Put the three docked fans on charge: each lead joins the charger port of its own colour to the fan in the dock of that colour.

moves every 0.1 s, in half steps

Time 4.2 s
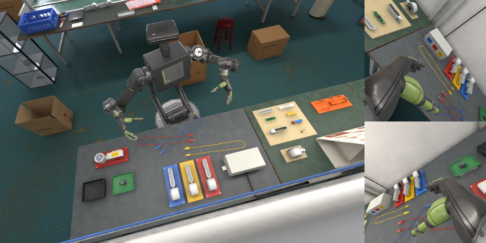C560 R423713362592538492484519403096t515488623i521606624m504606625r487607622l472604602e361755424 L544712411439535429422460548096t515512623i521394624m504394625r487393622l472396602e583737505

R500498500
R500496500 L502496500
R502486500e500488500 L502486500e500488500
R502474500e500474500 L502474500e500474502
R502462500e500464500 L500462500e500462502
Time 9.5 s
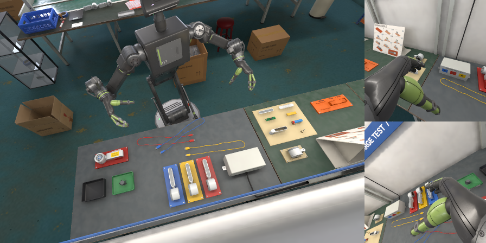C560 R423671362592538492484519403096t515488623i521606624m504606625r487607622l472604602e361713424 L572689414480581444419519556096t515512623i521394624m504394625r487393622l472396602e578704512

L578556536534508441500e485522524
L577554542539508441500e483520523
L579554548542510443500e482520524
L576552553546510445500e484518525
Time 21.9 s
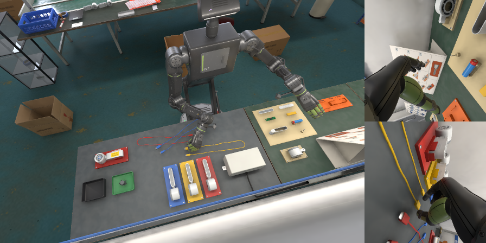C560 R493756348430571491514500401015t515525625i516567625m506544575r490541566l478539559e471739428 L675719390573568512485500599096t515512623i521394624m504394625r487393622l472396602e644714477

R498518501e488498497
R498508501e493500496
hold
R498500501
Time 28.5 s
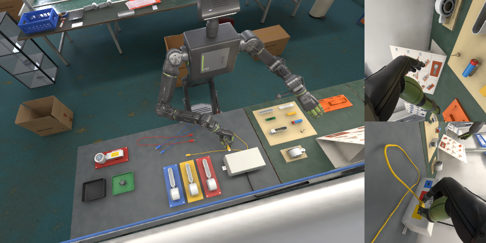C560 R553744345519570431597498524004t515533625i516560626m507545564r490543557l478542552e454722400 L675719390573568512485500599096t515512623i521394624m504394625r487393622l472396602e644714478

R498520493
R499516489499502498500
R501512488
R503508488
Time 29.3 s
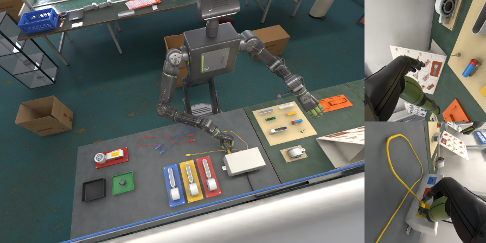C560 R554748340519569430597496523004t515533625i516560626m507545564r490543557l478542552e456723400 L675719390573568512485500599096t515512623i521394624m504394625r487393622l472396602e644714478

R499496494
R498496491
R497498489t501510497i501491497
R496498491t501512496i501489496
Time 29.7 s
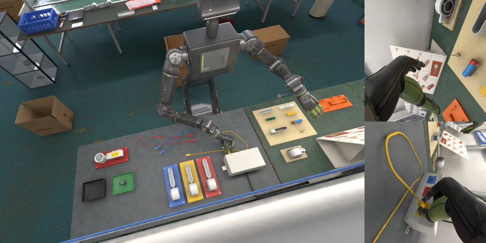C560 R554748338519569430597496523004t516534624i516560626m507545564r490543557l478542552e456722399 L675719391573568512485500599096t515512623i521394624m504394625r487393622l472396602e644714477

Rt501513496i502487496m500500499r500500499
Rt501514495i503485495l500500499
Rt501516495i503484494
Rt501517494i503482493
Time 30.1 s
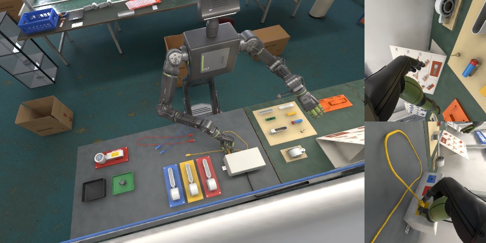C560 R554748338519569430597496523003t516534624i517559626m507545563r490543556l478542551e456722399 L675719390573568512485500599096t515512623i521394624m504394625r487393622l472396602e644714477

Ri502482493
hold
R496498499500502500500t502520493i503480492
R498498500500504498500t502525490i504476489
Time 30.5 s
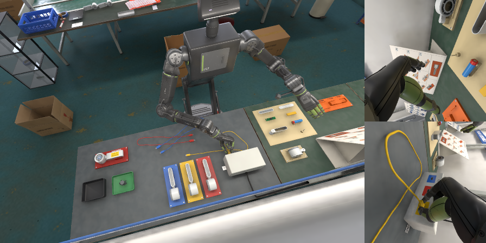C560 R554748338519569430597496523003t516534624i516559626m507545563r490543556l478542551e456722399 L675719391573568512485500599096t515512623i521394624m504394625r487393622l472396602e644714477

R498498500500504498500i504475489
R499498498
R498498493500502500500t502526490
R495496486t503523491i503478490
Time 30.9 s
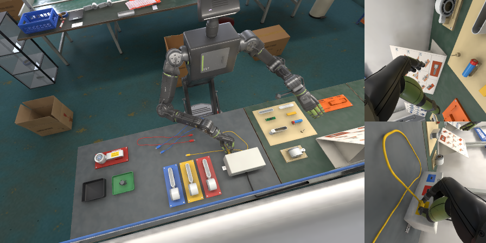C560 R554748338518570431598495520003t515534624i516559625m507545563r490543556l478542551e457722400 L675719391573568512485500599096t515512623i521394624m504394625r487393622l472396602e644714477

R494494482t503526489i503476489
R493496480
R495498478
hold
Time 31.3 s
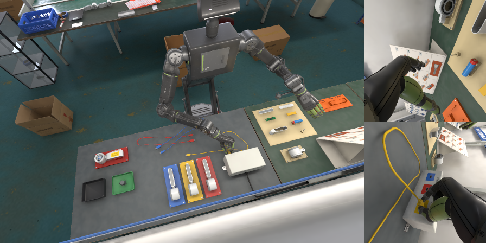C560 R554747336518570431598495521002t517535624i519560626m507545563r490543556l478542551e457722398 L675719391573568512485500599096t515512623i521394624m504394625r487393622l472396602e644714477

Rt501524490i501474488
R496500493
R497502497
R499502498
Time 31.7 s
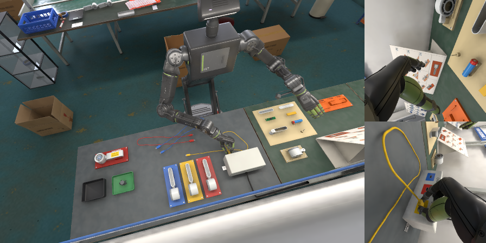C560 R554747336518570430598495520002t517535624i519560626m507545563r490543556l478542551e457722399 L675719391573568512485500599096t515512623i521394624m504394625r487393622l472396602e644714477

hold
R497500495
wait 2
R499500496500504498500
R499500496501508496500
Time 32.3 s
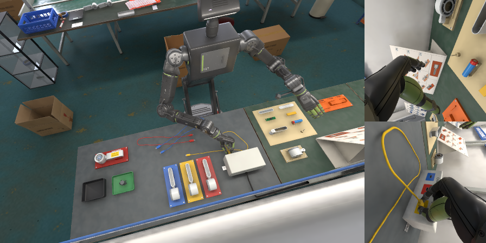C560 R554747336518570430598494519002t517535624i519559626m507545563r490543556l478542551e457722399 L675719391573568512485500599096t515512623i521394624m504394625r487393622l472396602e644714477

R498500493501506496500t502524490i501474488
R499500489
R497498487
R496498484
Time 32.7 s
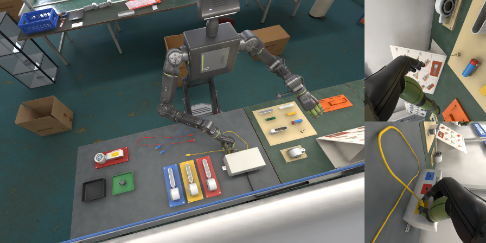C560 R554748336517570431598493517002t517535624i517559625m507545563r490543556l478542551e458723400 L675719391573568512485500599096t515512623i521394624m504394625r487393622l472396602e644714477

R494498484
hold
R497500489
R498500493
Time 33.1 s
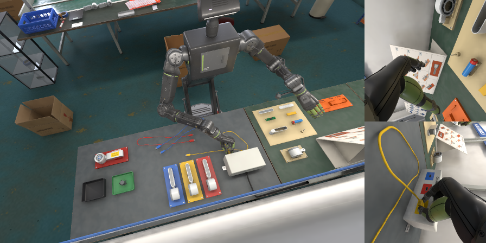C560 R554748336517570431598493517002t517535624i517560625m507545563r490543556l478542551e458723400 L675719391573568512485500599096t515512623i521394624m504394625r487393622l472396602e644714477

R498500493498502500500
hold
hold
R499498496t502519493i502480492
R499498498t500506498i500493498
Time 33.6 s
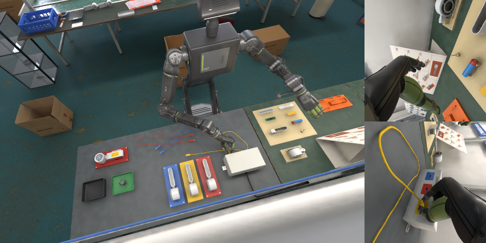C560 R554748336517570430598493517002t516535624i517559625m507545563r490543556l478542551e458723400 L675719391573568511485500599096t515512623i521394624m504394625r487393622l472396602e644714477

R498496500t500499500i500501500
R498494500t500497500i500503500
R497486503t500496500i500505500
R496476509t499492500i499508500m500499505r500500503l500498504
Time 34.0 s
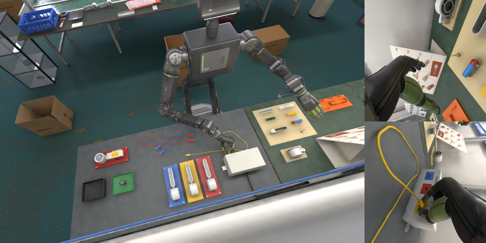C560 R554747336517570430598493516008t516531624i517563626m507545563r490543556l478542551e458723400 L675719390573568512485499599096t515512623i521394624m504394625r487393622l472396602e644714477

R494464517t499494500i499506500m500499506r500499504l500499503
R493454521i499503500m500500506r500498507l501498506
R493454519m500500506r500499504l501500503
R492462515m500500505r499501503l500500503
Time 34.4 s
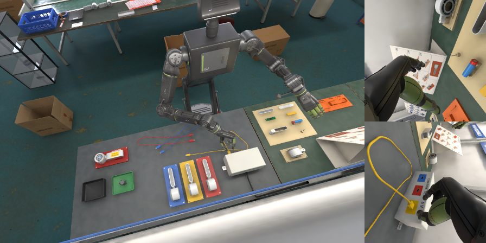C560 R553738340517570430598493517016t515525624i515569626m507544570r490541562l479540556e456722399 L675719390573568512485500599096t515512623i521394624m504394625r487393622l472396602e644714478

R494478509m500499503r500500502l500500502
Rm500500502r500500502
hold
Rr500499501l501500501
R497498505500502500500i500499500r500499502l501499501
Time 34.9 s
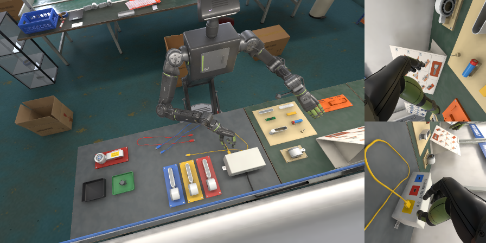C560 R552736341517570430598493516016t515525624i515569626m507544574r490541565l479540559e456722399 L675719390573568512485500599096t515512623i521394624m504394625r487393622l472396602e644714478

R487494517500508500500t500506499i500493498r500499501
R474488531500514502500t500502500i500498500
R454484536500528502500t501507498i501492498m500500499r500500499l500500499e493528544
R436484534498542501500t500498501i500502501m499500500r500500501l500500501e497534555
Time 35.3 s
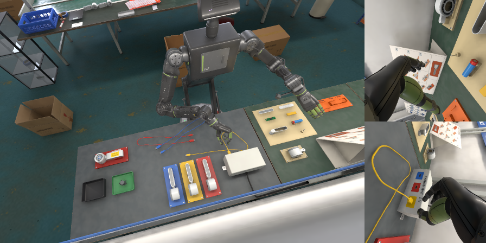C560 R545734347505570428600494501008t516530623i516562624m507544574r490540565l479539559e455725405 L675719390573568512485500599096t515512623i521394624m504394625r487393622l472396602e644714478

R421488520497550503500r500500501e499532553
R411492503499556504500t499497501i499504501m500500501l500500501
R410498490499560504500
R412504482499562506500
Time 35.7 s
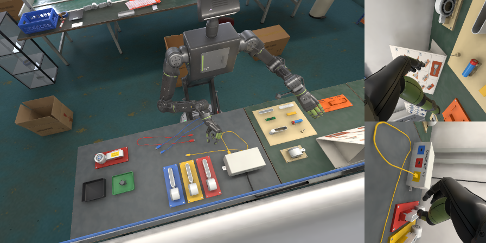C560 R526733347474569432592497461013t515527624i515566626m506544574r490540566l479539560e455731415 L675719391573568512485499599096t515512623i521394624m504394625r487393622l472396602e644714477

R413510476499562506500
R415516471497560505500
R417524467497560505500
R420532466499558506500
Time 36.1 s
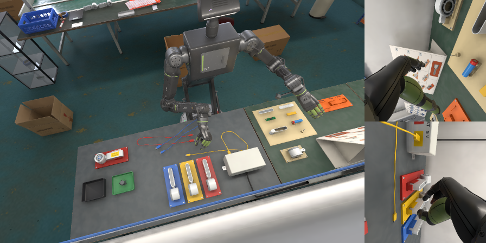C560 R507737341444566450566499425013t515527624i515566626m506544574r490540566l479539560e459734419 L675719390573568512485500599096t515512623i521394624m504394625r487393622l472396602e644714477

R431540471499550506500
R444542478499540504500
R460540486498526501500
R475534494498514501500
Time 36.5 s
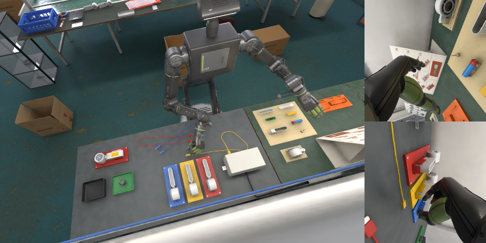C560 R496746337432565466545500411013t515527624i515566626m506544574r490540566l479539560e462736421 L675719390573568512485499599096t515512623i521394624m504394625r487393622l472396602e644714477

R486520499500506502500
hold
hold
hold
hold
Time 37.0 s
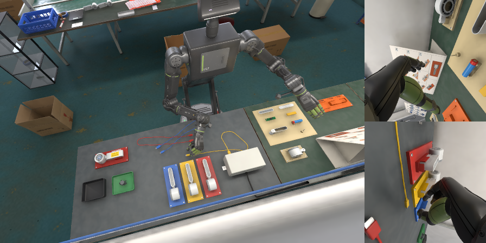C560 R495748337431564467543500410013t515527624i515566626m506544574r490540566l479539560e462736421 L675719390573568512485499599096t515512623i521394624m504394625r487393622l472396602e644714477

R495510503500496500500
R495524505500494498500
R495532505500492498500
R495532503500492500500
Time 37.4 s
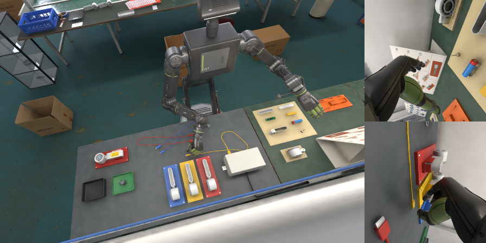C560 R494753338433565464547500412013t515527624i515566626m506544574r490540566l479539560e460736423 L675719390573568512485500599096t515512623i521394624m504394625r487393622l472396602e644714477

R495528503
R497524503
R498518501
R498512501
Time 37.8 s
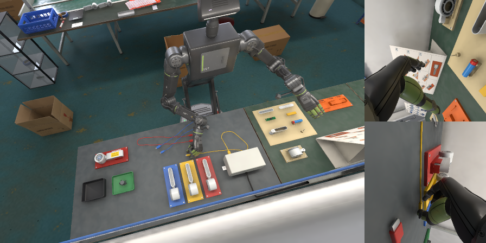C560 R494758338433564463548500412013t515527624i515566626m506544574r490540566l479539560e459736425 L675719390573568512485500599096t515512623i521394624m504394625r487393622l472396602e644714477

R498506501
hold
hold
R496498499t501505500i501495500
R494498499
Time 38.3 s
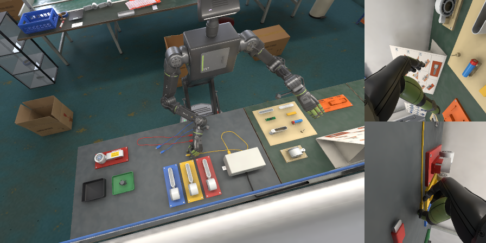C560 R494758338433564463548500412009t515530624i515565626m506544574r490540566l479539560e459736426 L675719390573568512485500599096t515512623i521394624m504394625r487393622l472396602e644714477

Ri500494500
R496500501t500504500i500494500
R496502501i500494500
R496504499t500504500i501493500
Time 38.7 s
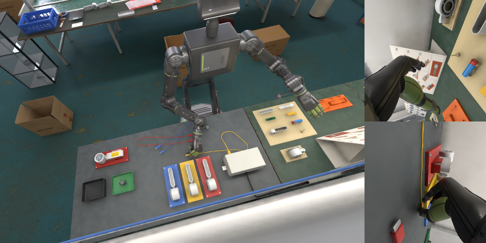C560 R494758337433564463548500412003t515533625i515560626m506544574r490540566l479539560e458736426 L675719391573568512485500599096t515512623i521394624m504394625r487393622l472396602e644714477

R498510501t501501500i501496499l500500499
R498514501t501503499i501496498m500500498r500500498l500501498
Rt501503499m500500497r500500497
Rt501505499i501494499m500500497l501500498
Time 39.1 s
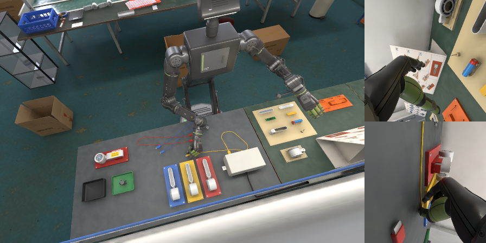C560 R494758337433564462548499412003t514533624i516559626m507544572r490540564l478540558e458736426 L675719391573568512485500599096t515512623i521394624m504394625r487393622l472396602e644714477

Rr500501498
hold
Rt501506499i501493498m500500499l500500499
R495514503t502511497i502488496m500500498r500500499l500501499
R495512503t502517494i503482493m500500497r500500497l500501498
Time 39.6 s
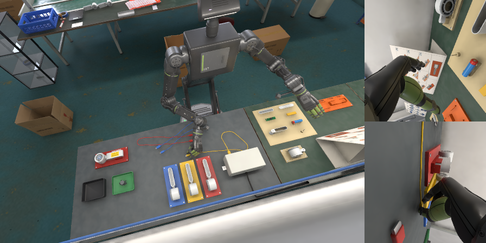C560 R494758337433564462548499412002t514534625i516558626m507544570r490541563l479540557e458736426 L675719391573568512485500599096t515512623i521394624m504394625r487393622l472396602e644714477

R495506503t503518493i504481492m500500497l500500498
R495500503t503518494i504480492m500500497r500500497l500501498
R497494503m500500497r500500497l500501498
R499490506i501479492m500500497l500501498e494496492
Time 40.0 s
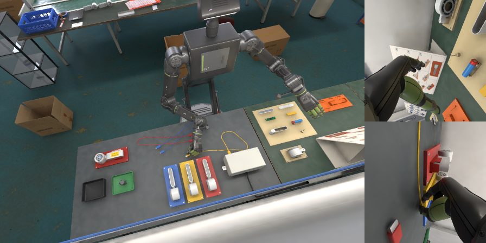C560 R493757337433564463548499412000t514537624i519558627m507544566r490541559l478541554e458736425 L675719390573568512485500599096t515512623i521394624m504394625r487393622l472396602e644714477

R499480504m500500497r499501498l500501498e494496490
R498468500t505515495i501483493m500501498l500501498
R498464501t504510497i502489496m500501498r500501498
R498464501t504509498i502491497m500501499r500501499
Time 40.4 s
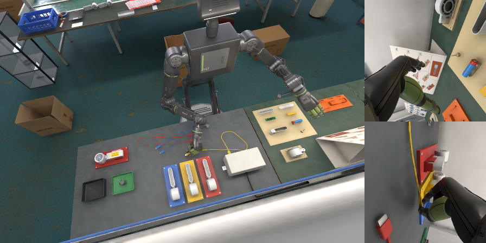C560 R493752337433564463548500412001t515534625i516557626m507545563r490542557l478542551e458736423 L675719390573568512485500599096t515512623i521394624m504394625r487393622l472396602e644714477

R498478501t503510497i501491497
Rm500500501
Rt501511497
hold
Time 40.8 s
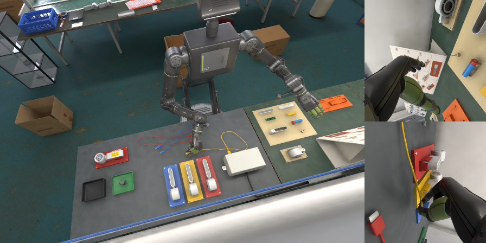C560 R493750337433564463548500412002t516534625i516557626m507545563r490542556l478542551e458735423 L675719390573568512485499599096t515512623i521394624m504394625r487393622l472396602e644714477

R498494501499502498500
R495484503495508488500
R495470505491516479500
R493462504485524469500
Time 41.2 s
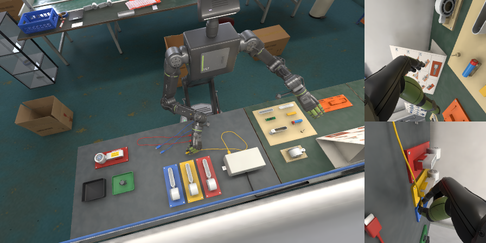C560 R493747338436568465543493410002t516534625i516557626m507545564r490542556l478542551e459736423 L675719390573568512485499599096t515512623i521394624m504394625r487393622l472396602e644714477

R491458502482530463500
R490458498481532460500
R490458491480534458500
R491464487480534458500e521502491
